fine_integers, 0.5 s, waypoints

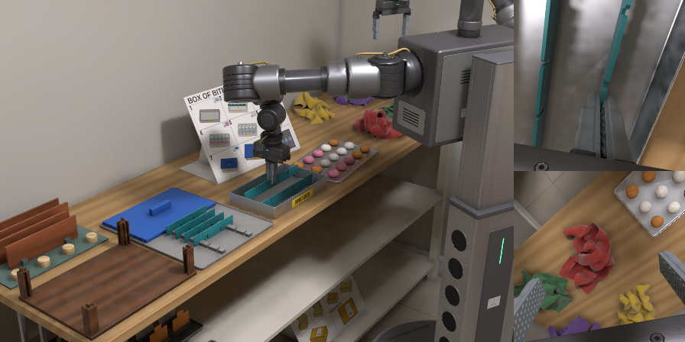R 569 -129 411, 0 0 -100, 0 100 0, 110. L 383 433 51, 0 0 -100, 90 43 0, 2. Camera -1438 1388 991, 82 -41 -41, -45 -89 -1
56937,-12896,41089,4,-31413,7,11000,38301,43273,5107,-16683,-26568,14,191

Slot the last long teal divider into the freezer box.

56923,-12878,41096,-19,-31413,8,11000,38305,43326,3877,-16678,-26576,-4,0
